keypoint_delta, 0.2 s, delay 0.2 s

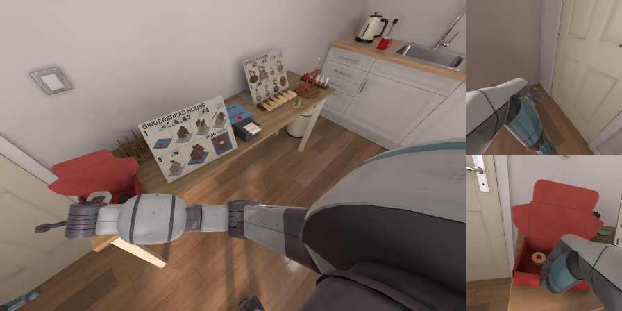R -514 659 261, -34 94 -9, -24 0 97, 0, tips 21 49 153, 25 67 155, 9 55 79. L -614 610 -16, -21 84 50, 88 -5 47, 119, tips 21 14 152, 30 -130 154, 6 -130 154. Base. Camera 1507, 0 76 66, 100 0 0

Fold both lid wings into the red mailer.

R498500499502500497500500506t502511496i502488496m500499500 L500500500t500500500i500500500m500500500 B500500500
